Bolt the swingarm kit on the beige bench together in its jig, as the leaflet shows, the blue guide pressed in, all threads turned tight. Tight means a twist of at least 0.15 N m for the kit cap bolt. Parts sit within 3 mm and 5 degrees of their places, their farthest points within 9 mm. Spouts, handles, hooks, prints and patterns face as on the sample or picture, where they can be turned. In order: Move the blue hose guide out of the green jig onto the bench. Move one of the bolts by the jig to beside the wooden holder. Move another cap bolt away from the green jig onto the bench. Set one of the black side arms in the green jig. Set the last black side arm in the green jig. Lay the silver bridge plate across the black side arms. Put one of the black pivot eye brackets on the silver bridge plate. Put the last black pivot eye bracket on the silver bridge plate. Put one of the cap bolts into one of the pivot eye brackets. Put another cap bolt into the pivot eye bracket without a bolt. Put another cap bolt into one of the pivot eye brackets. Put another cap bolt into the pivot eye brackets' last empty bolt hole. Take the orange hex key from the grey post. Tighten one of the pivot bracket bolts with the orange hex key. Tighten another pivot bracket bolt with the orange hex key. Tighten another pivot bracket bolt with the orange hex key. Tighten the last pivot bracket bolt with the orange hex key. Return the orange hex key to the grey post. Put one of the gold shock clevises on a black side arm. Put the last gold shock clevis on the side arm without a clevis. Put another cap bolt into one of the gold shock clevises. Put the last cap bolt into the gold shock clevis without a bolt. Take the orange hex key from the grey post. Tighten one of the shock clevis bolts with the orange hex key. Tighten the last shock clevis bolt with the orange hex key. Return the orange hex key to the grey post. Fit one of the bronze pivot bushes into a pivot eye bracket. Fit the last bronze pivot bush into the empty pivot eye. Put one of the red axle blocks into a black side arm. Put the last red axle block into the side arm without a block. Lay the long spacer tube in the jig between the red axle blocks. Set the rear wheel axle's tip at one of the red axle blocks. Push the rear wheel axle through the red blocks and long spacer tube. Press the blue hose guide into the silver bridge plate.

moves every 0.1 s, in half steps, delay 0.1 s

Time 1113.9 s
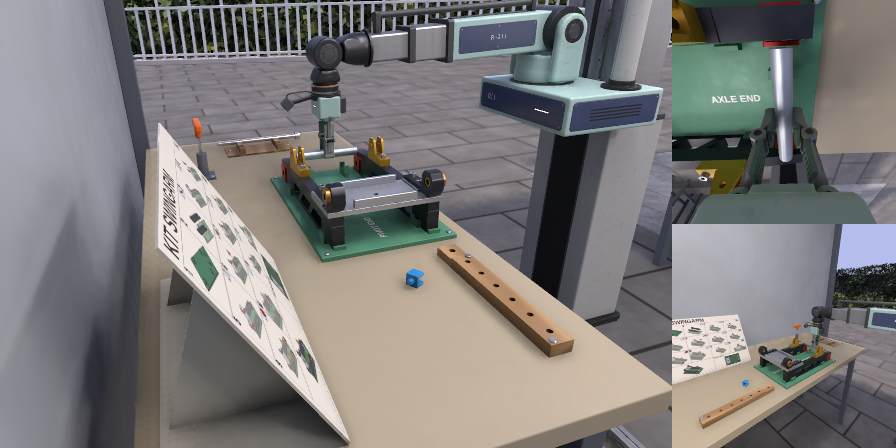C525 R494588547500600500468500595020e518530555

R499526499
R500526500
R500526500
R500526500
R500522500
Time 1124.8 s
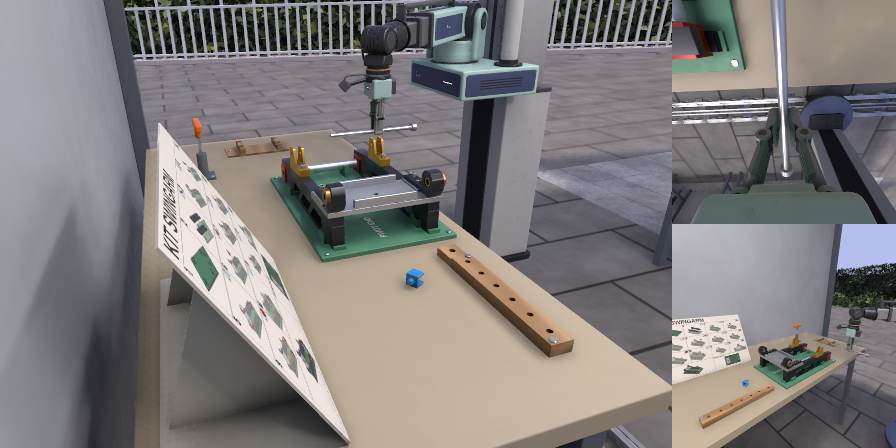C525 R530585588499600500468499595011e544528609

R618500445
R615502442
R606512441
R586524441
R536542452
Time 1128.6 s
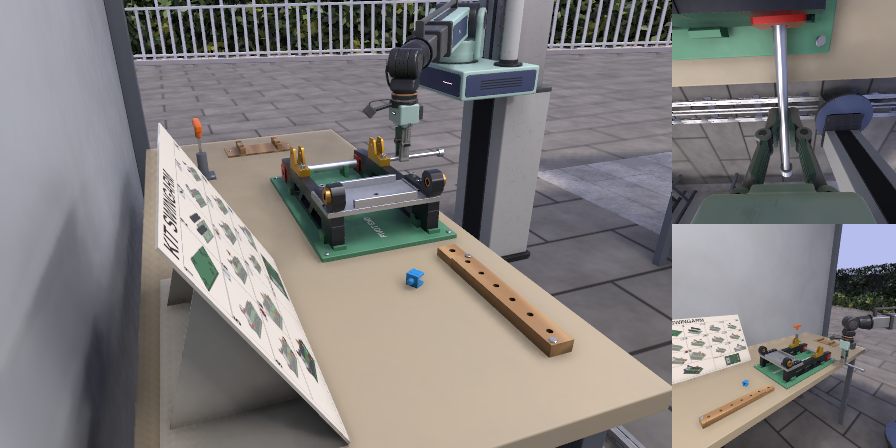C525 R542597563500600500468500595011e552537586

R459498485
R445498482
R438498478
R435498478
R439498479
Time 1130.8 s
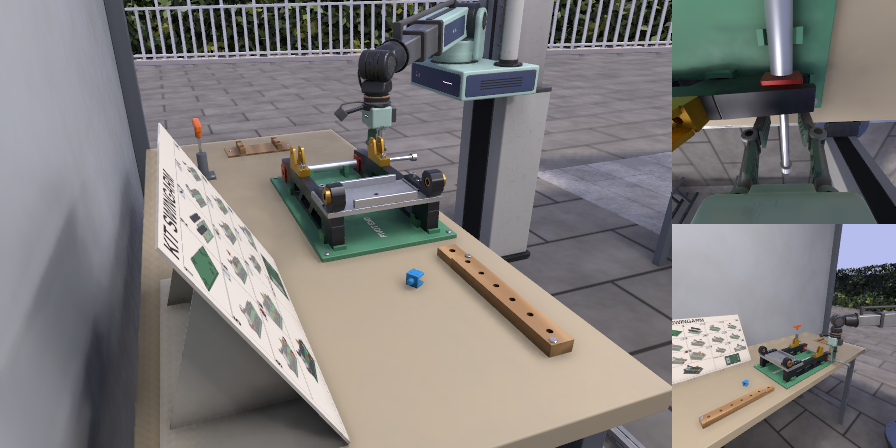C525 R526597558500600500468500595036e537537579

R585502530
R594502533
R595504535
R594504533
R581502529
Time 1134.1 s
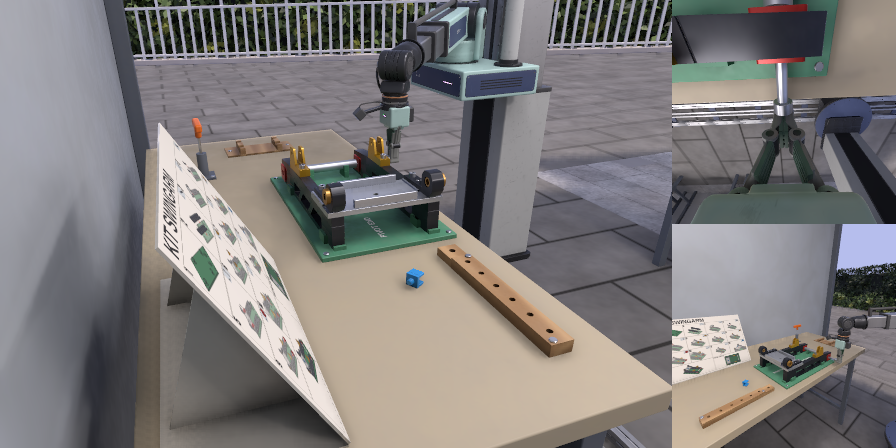C525 R536597561500600500468500595000e547538584

R474500492
R462500488
R460500486
R465500488
R472500489
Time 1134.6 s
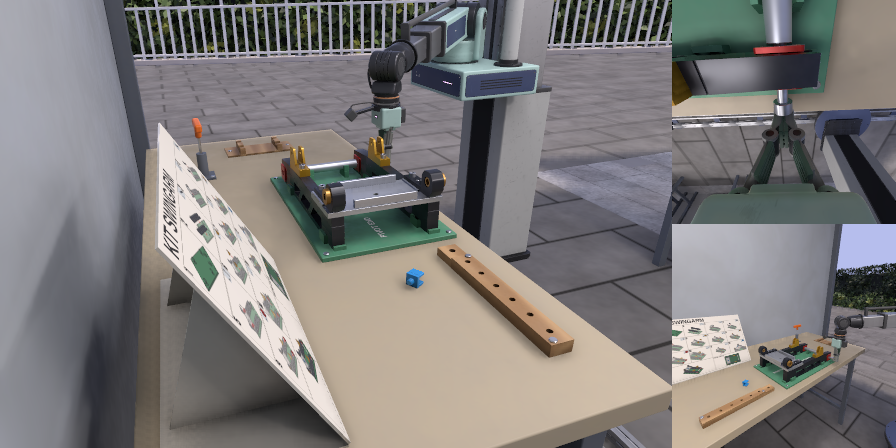C525 R530597559500600500468500595000e542538582

R477500492
R482500493
R487500496
hold
R496500499500500500500
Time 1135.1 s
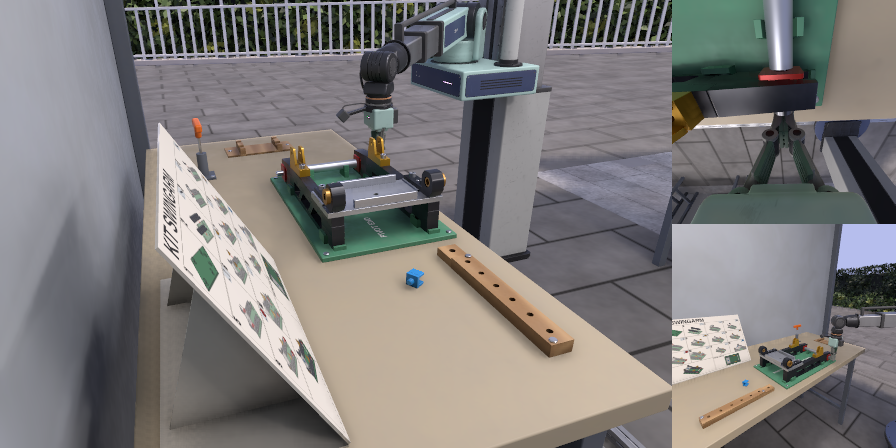C525 R526597558500600500468500595000e538538580

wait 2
R507486501500500500532
R520468505
R540440514
R554422514
R548408491497496503500
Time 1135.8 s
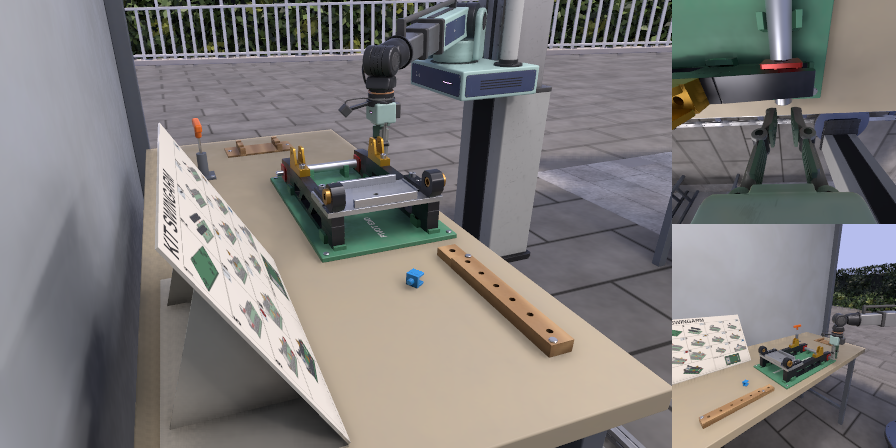C525 R529593559500600500468500595031e540534581

R535406459494492506500
R519416421492488509500
R509432397490486510500
R505448381489484511500
R503460374487482513500
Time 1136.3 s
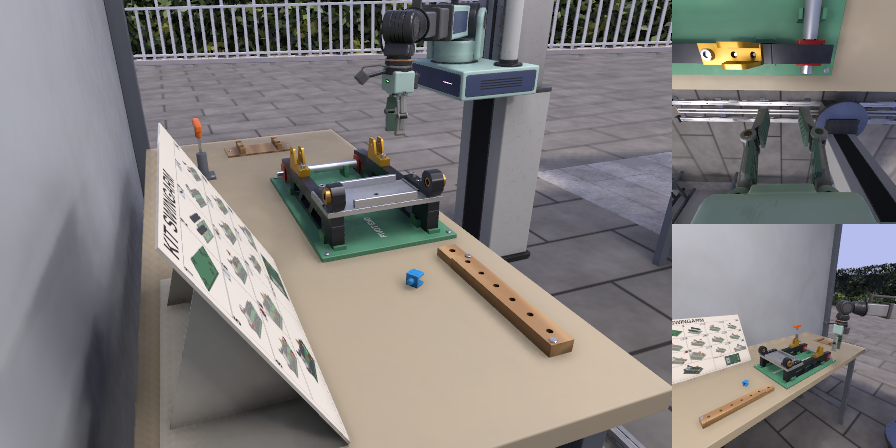C525 R536574549496600496463502593038e548518574

R503468371487482513500
R500474371487482513500
R499478370487484513500
R499482370487484513500
R500484368489484514500
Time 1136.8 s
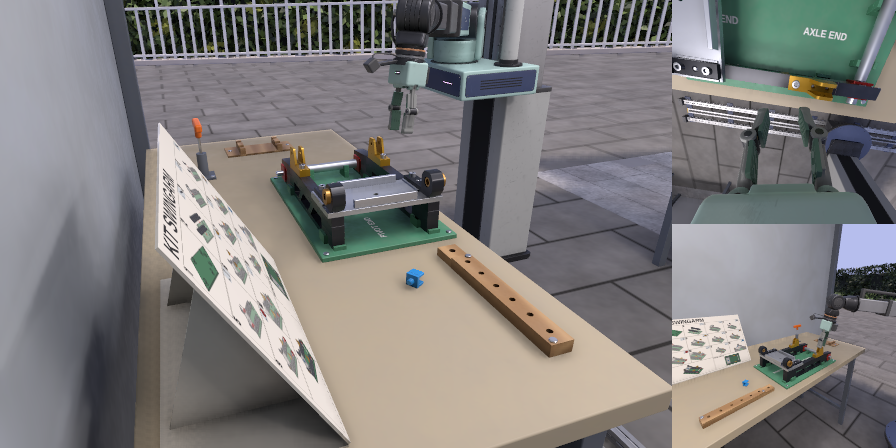C525 R536567521488598486451506587038e551513553

R499488370489484514500
R499490370489484514500
R497494368489484514500
R497496368490484516500
R497500368490484516500
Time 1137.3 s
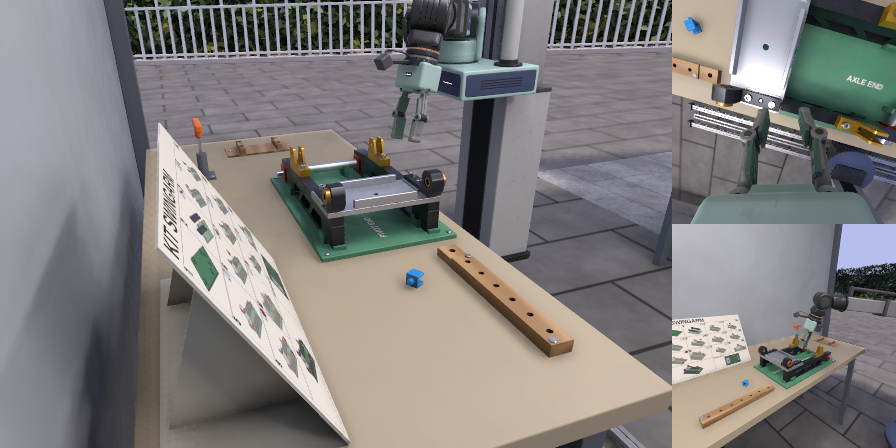C525 R535564493479595477440506580038e554512530

R499502370492484514500
R497506368492486514500
R496510370492486514500
R497514368492488514500
R497518371493488513500
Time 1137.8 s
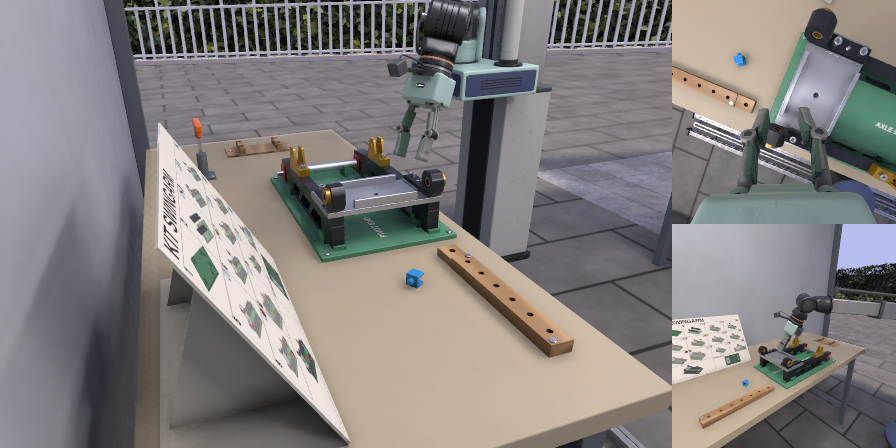C525 R534565464472591469431504572038e556514506

R497522371493490513500
R496534376494490511500
R496546381494492509500
R498568400
R498586422
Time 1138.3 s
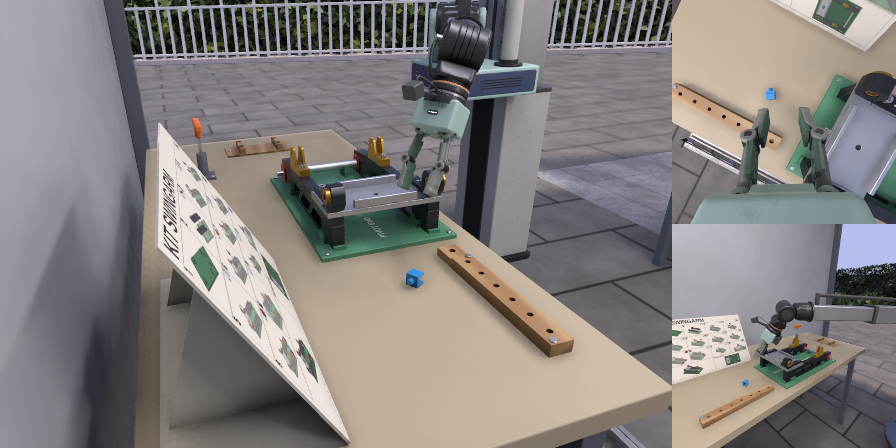C525 R533571437467587463425500566038e557522482

R500598455
R500596480
R500576497
R501554501
R499530501
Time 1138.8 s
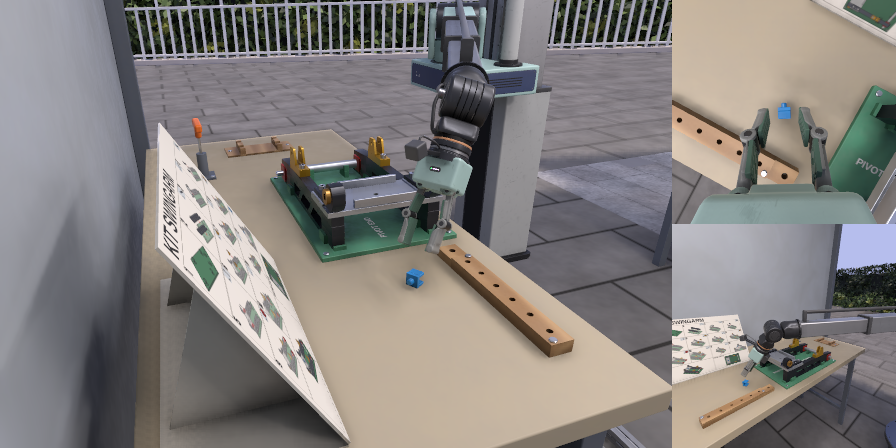C525 R533590426467586461424500566038e557539473

hold
hold
R500498500
hold
R500502500
R501514501501498501500
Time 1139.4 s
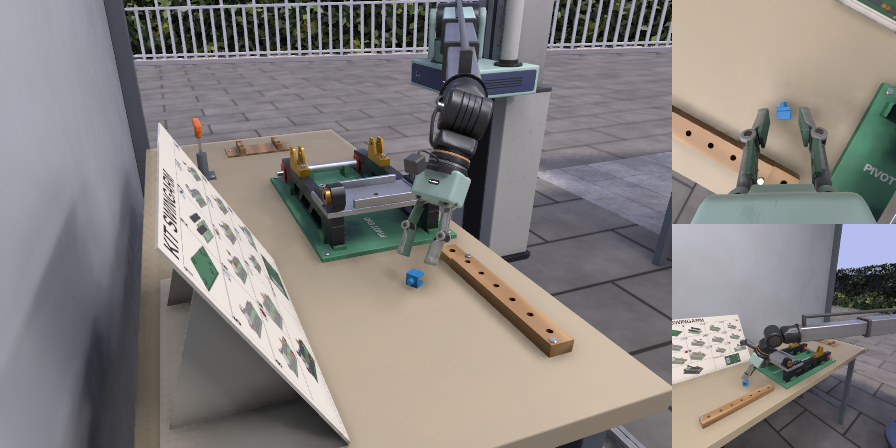C525 R533594426467586461424500566038e557543473

R504528501501496501500
R504538501
R503540503
R501536501
R500530500
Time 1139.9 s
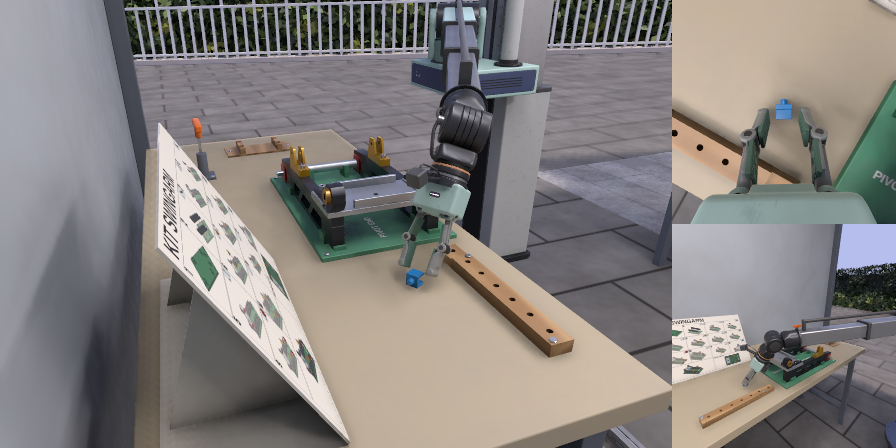C525 R534600427467586461423499564038e557548473

R500518500
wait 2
R500500500
hold
R500500500500500500462
hold
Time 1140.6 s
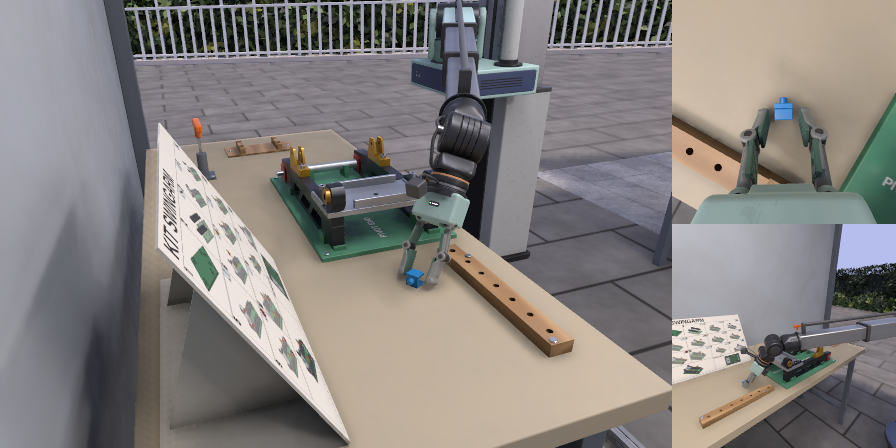C525 R534603427467586461423499564038e557551473

hold
hold
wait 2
R499498499
R499482499
R499458499
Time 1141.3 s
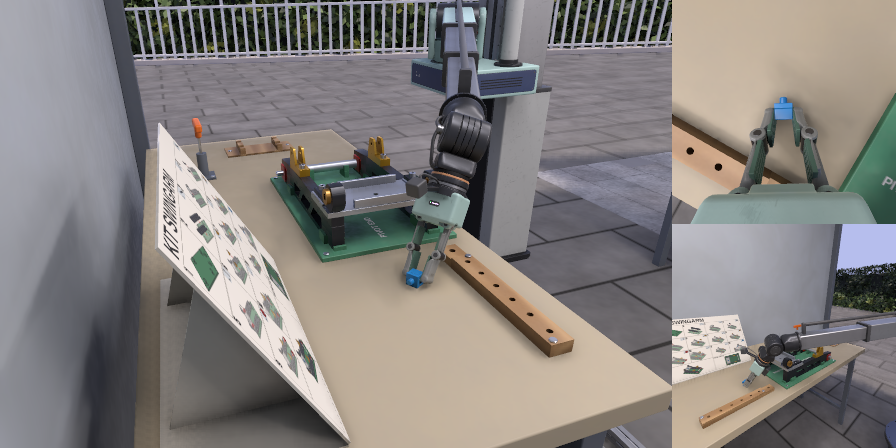C525 R534603427467586461423499564021e557551473

R500424500499500499500
R501402501497502497500
R499412510491510489500
R494436517484520482500
R492464523480526475500
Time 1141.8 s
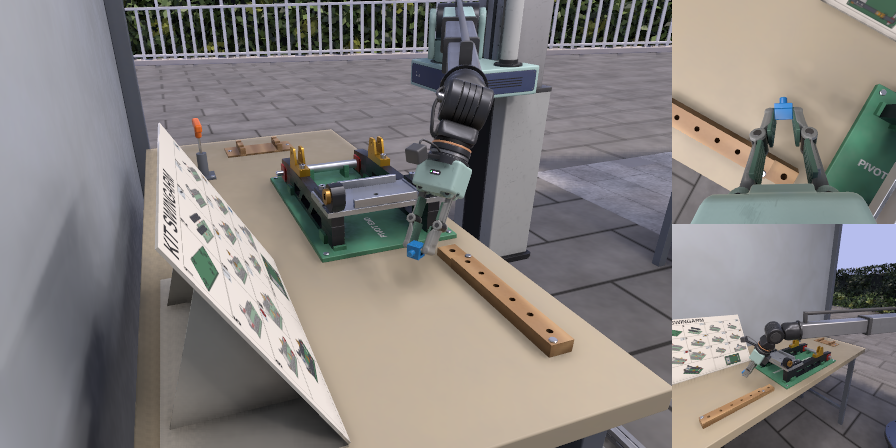C525 R534588427468586460424502565021e557538474

R493474524479530470500
R492478526480530469500
R490482527480530469500
R490484527480530469500
R492484526481528468500
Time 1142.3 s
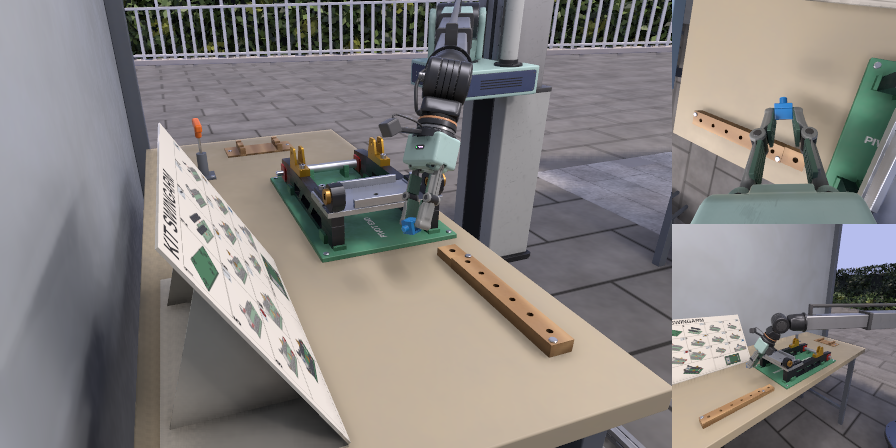C525 R532581432476585453443527578021e551532483

R495484526484528468500
R492486526484528468500
R490488527484530468500
R490488527484528468500
R492486526484528465500
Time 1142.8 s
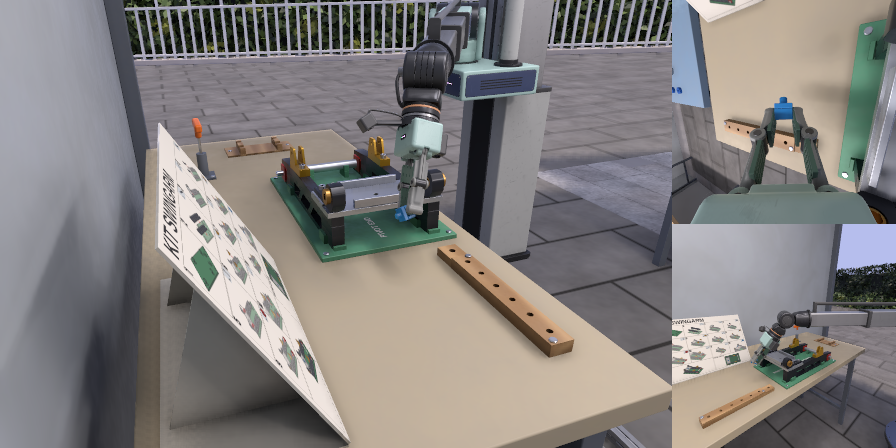C525 R530578438486583446470548582021e545530493

R492486526487528465500
R490488527487528465500
R490490527487528465500
R492490528488526463500
R492490528488526463500
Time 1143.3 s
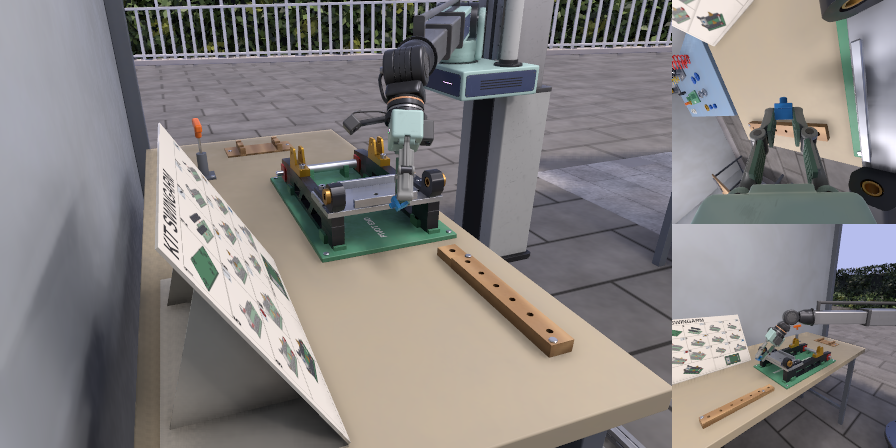C525 R528575444495579439502561579021e539530502

R490490527490526462500
R490490527490526462500
R490490527490526462500
R490490530493524462500
R490492530493524462500
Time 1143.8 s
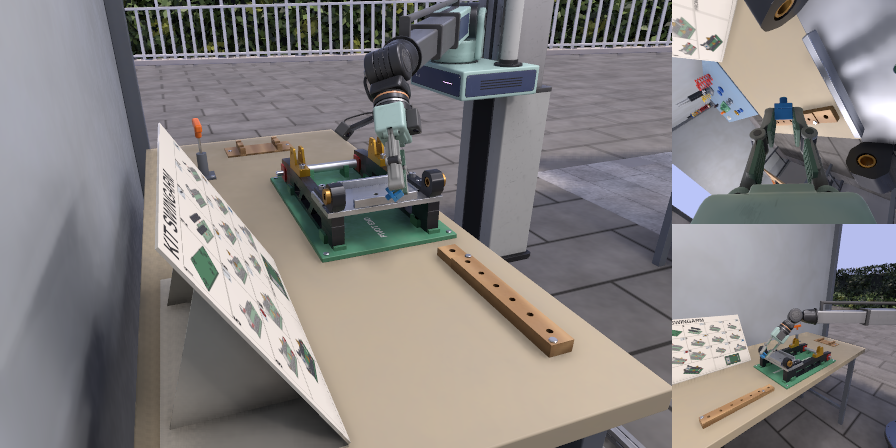C525 R526573450504574433535562570021e533530511

R490492530494524460500
R490494530494524460500
R490492530494524460500
R490494530494522460500
R490494530495522459500
